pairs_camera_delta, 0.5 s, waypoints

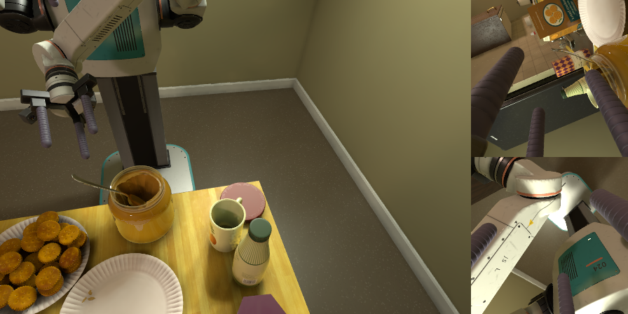R -402 -343 592, -8 68 73, -97 13 -22, 116. L -314 -29 565, 40 81 -43, -6 49 87, 79. Camera 649, 8 -67 -73

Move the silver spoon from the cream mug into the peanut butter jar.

R: position x=+2 y=+2 z=-1 rotation rx=+0.1 ry=-0.1 rz=+0.1 | L: position x=-3 y=-19 z=-5 rotation rx=-0.1 ry=-0.2 rz=+0.0 grip=+26
